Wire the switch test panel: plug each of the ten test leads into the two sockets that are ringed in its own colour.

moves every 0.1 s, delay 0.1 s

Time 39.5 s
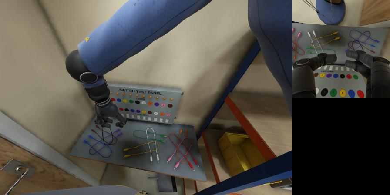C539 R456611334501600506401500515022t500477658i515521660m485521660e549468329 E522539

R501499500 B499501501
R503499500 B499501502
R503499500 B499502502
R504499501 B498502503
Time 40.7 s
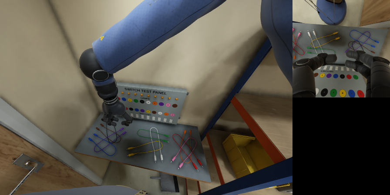C539 R464611337501600506402500518022t500477658i515521660m485521660e558468329 E522539

R512499504 B495506507
R512499503500501499500e510497498 B495506508
R514499504500502499500 B494506508
R515499504 B494506509
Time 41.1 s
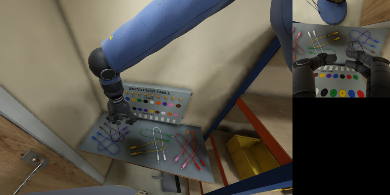C539 R469611339501600506402500520022t500477658i515521660m485521660e562468329 E522539

R515499503500502500500 B493507509
R517499504500502500500 B493507509
R517499504501502500500 B493508510
R518499504500502500500 B493508511
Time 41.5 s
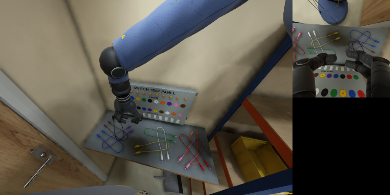C539 R477611342501600506403500523022t500477658i515521660m485521660e570468329 E522539

R518499504500502499500e517499497 B492508511
R518499504500502499500e516498496 B492508511
R520499504500503500500e519499496 B492509511
R521499504500503500500 B491509512
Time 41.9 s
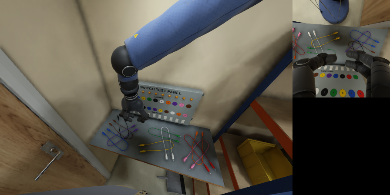C539 R487611344501600506404500527022t500477658i515521660m485521660e578467327 E522539

R521499505500502500500 B491509512
R521499504500502499500 B491510512
R522500504500503499500 B491510513
R523500504500503500500 B490510514
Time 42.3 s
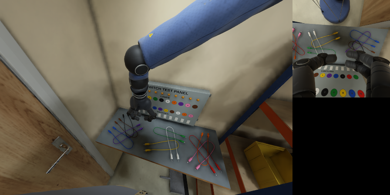C539 R497611346502600506405500531022t500477658i515521660m485521660e587468325 E522539

R523499504500502500500e522500492 B490510514
R524498504500503499500 B490511514
R525499504500503499500 B490511514
R525499503500503500500 B490511514
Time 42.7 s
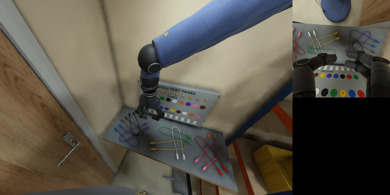C539 R508611349502600506406500534022t500477658i515521660m485521660e597467322 E522539

R526499503500503500500 B489511515
R526499503500503499500e522500491 B489511515
R526499502500503499500e521499490 B489512515
R527499502500503500500e524501488 B489512515
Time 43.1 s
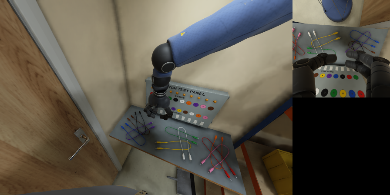C539 R519611350502600505408500538022t500477658i515521660m485521660e606468318 E522539

R527500502500503500500 B489512516
R528499502500503499500 B489512516
R529499502500503499500 B488512516
R528499501500503499500 B488512516
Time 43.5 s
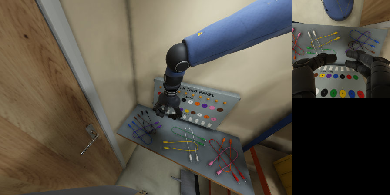C539 R532611352502600505409500542022t500477658i515521660m485521660e617468313 E522539

R528499500500504499500e523501486 B488512516
R529499500500504500500e523501484 B489513516
R529498500501503500500 B488513517
R529499500500503499500 B488512517
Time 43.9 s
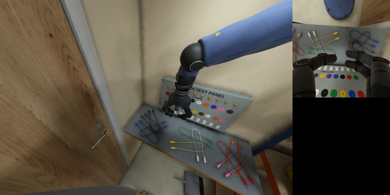C539 R545611352502600505412500547022t500477658i515521660m485521660e628469306 E522539

R530499499500503499500 B488512517
R530499499500503500500e523504482 B488513516
R529499499500504500500 B488513517
R528498498500504499500 B488513517
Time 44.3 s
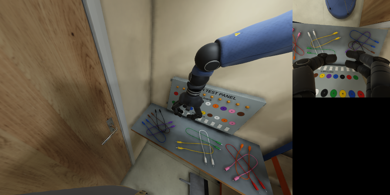C539 R559611352502600505414500551022t500477658i515521660m485521660e638471298 E522539

R529499498500503499500 B488513517
R529499497500503499500e521504480 B488513517
R530499497500503499500e519503480 B488512517
R529498496500504499500e520505480 B488512516
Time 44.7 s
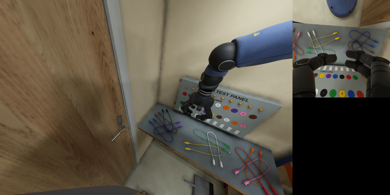C539 R574611351503600505417500556022t500477658i515521660m485521660e648472289 E522539

R530498496500504500500e520506479 B488513516
R529499496500503500500e519506480 B488513517
R528499496500503499500e518506481 B488513517
R528499495500503499500e517507480 B488512516
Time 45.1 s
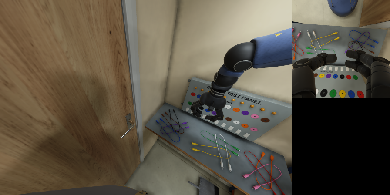C539 R586611350503600505420500560022t500477658i515521660m485521660e655474281 E522539

R528499494500503499500e517507479 B488512516
R528499494500504499500e517507480 B488512516
R527498495500504500500e516507480 B489512516
R527499494500503500500e515507479 B489512516
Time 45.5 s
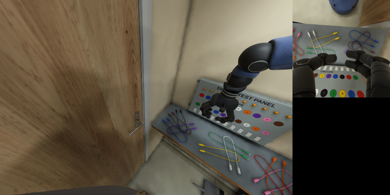C539 R601611348503600504424500565022t500477658i515521660m485521660e663477270 E522539

R526499493500503499500 B489512516
R526499493500503499500 B489512515
R526498493500503499500 B489512515
R525498493500503500500e512507480 B489511515
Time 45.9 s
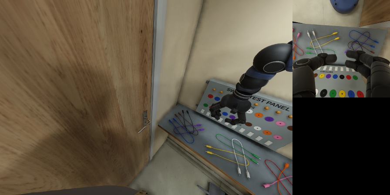C539 R612611346504600504426500568022t500477658i515521660m485521660e668479263 E522539

R524498493500503500500e511506481 B489511515
R524499492500503499500e511507482 B490511514
R523499492500503499500e510508482 B490511514
R523499493500503499500e510508481 B490510514
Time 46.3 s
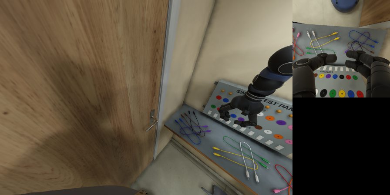C539 R624611343504600504429500571022t500477658i515521660m485521660e673482254 E522539

R522498493e510508482 B490510513
R522499492500502500500e509508483 B490510513
R521499491500503500500 B491510513
R519498492500503499500 B491509512
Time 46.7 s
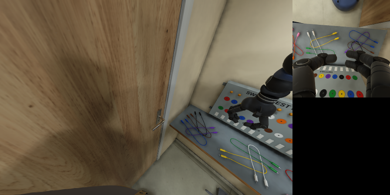C539 R634611340504600504432500573022t500477658i515521660m485521660e677484246 E522539

R519499493500502499500 B491509512
R519499492500502499500 B492509512
R518498492500503500500e505506486 B492509511
R517498493 B492508511
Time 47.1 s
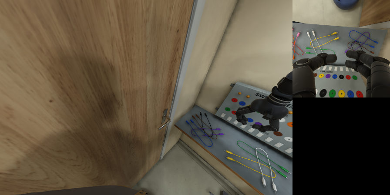C539 R643611337505600504435500576022t500477658i515521660m485521660e680488239 E522539

R516499492500502499500 B492508511
R516499493500502499500 B493508510
R515498493500502499500 B493507509
R515498493500502500500 B494507509
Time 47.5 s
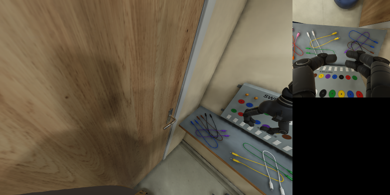C539 R651611334505600504437500578022t500477658i515521660m485521660e682490233 E522539

R514499493500502500500 B494507509
R512499494e503504491 B494507509
R511498494500501499500 B494506508
R510498494500502499500 B495505507
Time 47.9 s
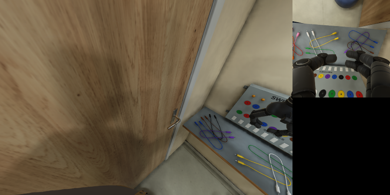C539 R658612331505600504439500579022t500477658i515521660m485521660e683492228 E522539

R510499494 B495505507
R510499495500501500500 B495505506
R508498495500501500500 B496505506
R507498495500501500500 B496504506
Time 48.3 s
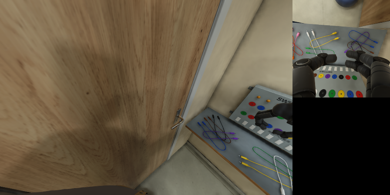C539 R663611329505600504441500581022t500477658i515521660m485521660e684494225 E522539

R506499496 B496504505
R506499496500501499500 B497503504
R505498496e500501497 B498503504
R504498497500501500500 B498503503
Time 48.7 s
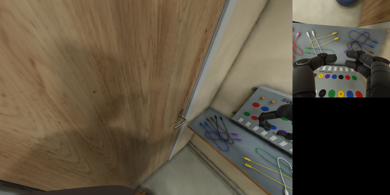C539 R666612327505600504442500581022t500477658i515521660m485521660e685496222 E522539

R503498498500501500500 B498502503
R502498497 B498501502
R501499498 B499501502
R501499498 B499501501
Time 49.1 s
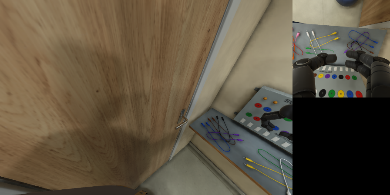C539 R668611326505600504443500582022t500477658i515521660m485521660e685496221 E522539

hold
hold
hold
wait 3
Re502500500
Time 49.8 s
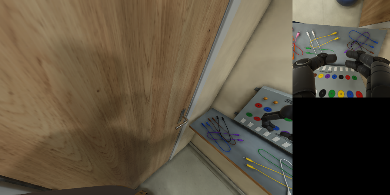C539 R668611326505600504443500582022t500477658i515521660m485521660e685496221 E522539

Re503498501
Re503497502
R498500499e503497502
Re503496502
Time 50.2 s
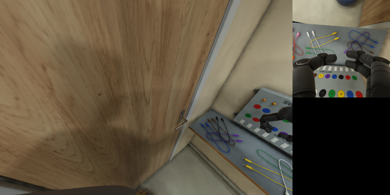C539 R668616326505600503443500582022t500477658i515521660m485521660e686498222 E522539

Re504495502
Re504494503
Re504493503
Re505494503
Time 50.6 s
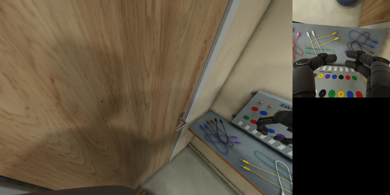C539 R668622326505600503443500582022t500477658i515521660m485521660e686501223 E522539

Re505492503
Re504491504
Re504492504
Re504492504
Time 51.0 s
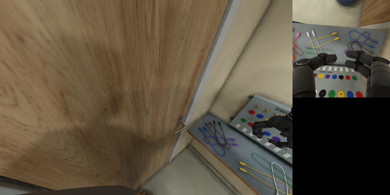C539 R668632326505600503443500582022t500477658i515521660m485521660e688505226 E522539

Re504492504
Re504492504
Re504491504
R498498499e503490505
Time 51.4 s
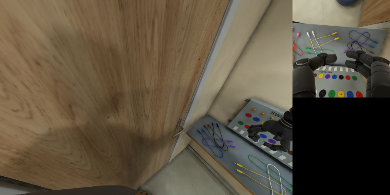C539 R668641326505600503443500582022t500477658i515521660m485521660e689509228 E522539

Re503490504
R498498500e503491504
Re503492504
R498498499e503493503
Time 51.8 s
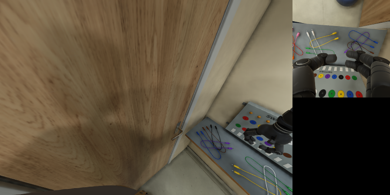C539 R668649326505600503443500582022t500477658i515521660m485521660e690513230 E522539

Re502495502
R499498499e502496501
R499497499e502499500
Re501499501
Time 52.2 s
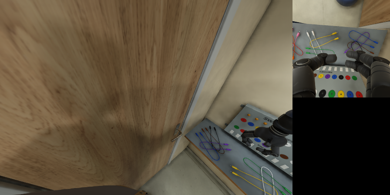C539 R668654326505600503443500582022t500477658i515521660m485521660e690515232 E522539

hold
hold
hold
E495500
E477502
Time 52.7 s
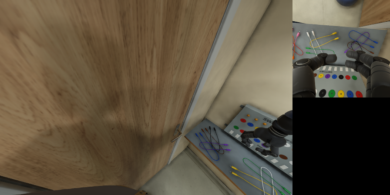C539 R668655327505600503442500582022t500477658i515521660m485521660e690515233 E521539

E448505
E415509
E386512
E365514
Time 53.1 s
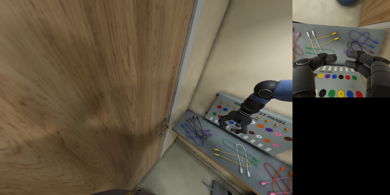C541 R641654364504600505425500566022t500477658i515521660m485521660e685515278 E508541

E356515
E358515
E373513
E400510
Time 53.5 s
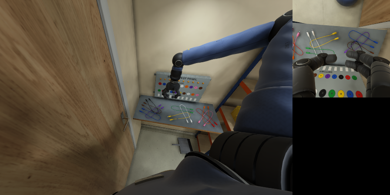C545 R529653423500600506400500504022t500477658i515521660m485521660e617514384 E469545

E434507
hold
hold
hold
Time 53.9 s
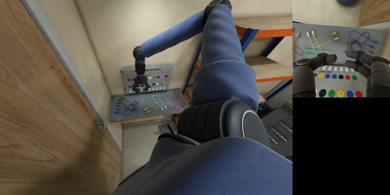C546 R487653425499600506402500482022t500477658i515521660m485521660e582513406 E456546

hold
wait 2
R499500499
R497507502500502501500e498514504
R494517506500504501500e497523507
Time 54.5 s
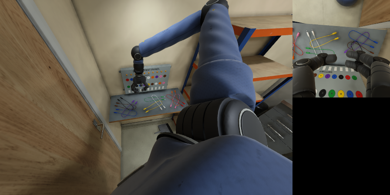C546 R485653425499600506402500481022t500477658i515521660m485521660e580513407 E456546

R490529510500508501500
R486539514500513502500
R483545516500517503500
R482549518501520504500e475528511
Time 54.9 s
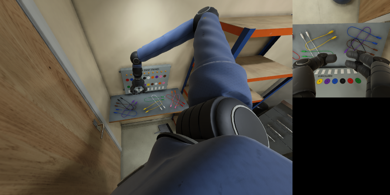C546 R480669431498600505400498497022t500477658i515521660m485521660e571525412 E456546

R482551518502521505500e474529510
R483551518502522505500e475533509
R484550517502520504500e475536508
R485549516502518504500e478536506
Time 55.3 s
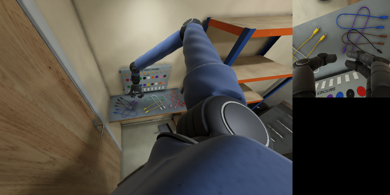C546 R473689438495600507403494524022t500477658i515522660m485521660e562534415 E456546

R488544513502514504500
R492536508502510503500
R496528503
R498520500
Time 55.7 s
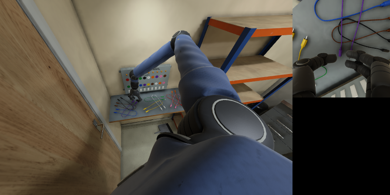C546 R468709444493599510411490544022t500477658i515522660m485521660e552548417 E456546

R499510499e521541496
R500503499e523536496
Re514521497
hold
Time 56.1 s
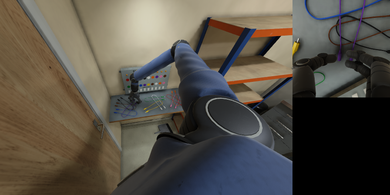C546 R468716444493599510412489545022t500477658i515522660m485521660e557559417 E456546

hold
hold
hold
hold
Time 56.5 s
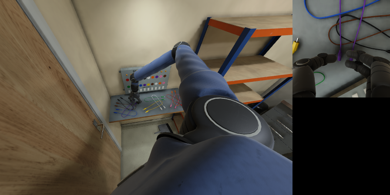C546 R467716444493599511412489545022t500477658i515522660m485522660e557561416 E456546

hold
R501498499
hold
R500498498
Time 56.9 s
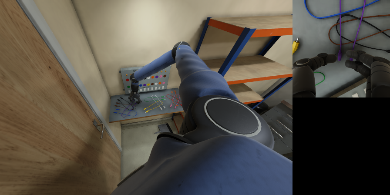C546 R468716445493599511412488545022t500477658i515522660m485522660e557561416 E456546

hold
hold
R499504497500501500500e499511499
R498510495500502500500e500520498
R498514496e498520498
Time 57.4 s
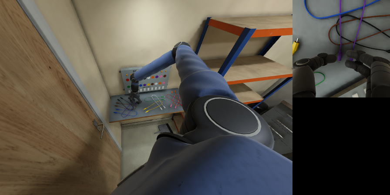C546 R467718444493599511412489546022t500477658i515522660m485522660e558565416 E456546

R498514497e495514499
R498510498e493508500
R499506498t500504500i500496500m500496500
R500503498t500505500
